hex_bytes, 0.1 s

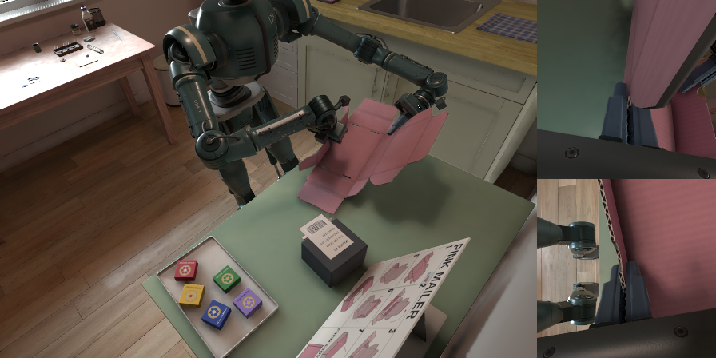R 150 701 853, 21 87 45, 82 9 -56, 2. L 347 691 859, -71 47 -53, -68 -64 35, 2. Base. Camera 783, -5 71 70, 100 7 0

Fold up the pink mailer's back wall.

80980884F7BF7C4842FEB7EA7CC81E80981F8E7FFF800800800
